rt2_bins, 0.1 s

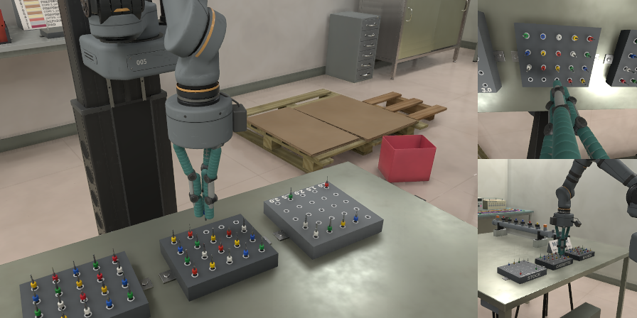R 561 -107 77, 0 0 -100, 61 -79 0, 6. Camera 1087 -406 484, -73 51 -46, 58 81 -1

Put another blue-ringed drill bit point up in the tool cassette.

0 128 128 121 128 128 128 255
